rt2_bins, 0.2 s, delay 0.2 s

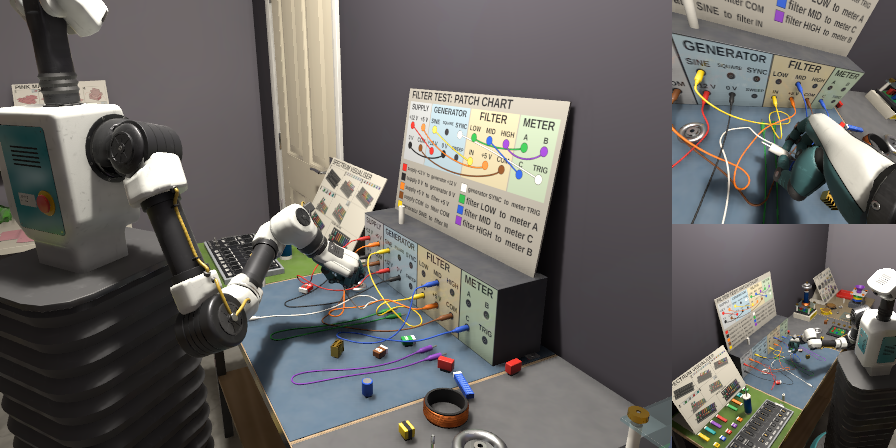R 365 -389 108, 29 12 -95, 37 -93 0, 0, tips 18 37 105, 18 57 107, 6 45 63, -10 43 56, -22 42 51. Base. Camera -617 -922 637, 83 47 -32, 48 -88 -3

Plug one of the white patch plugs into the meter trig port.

0 127 100 130 127 129 87 255 128 128 128 128 128 128 128 128 128 128 128 128 128 128 128 128 128 128
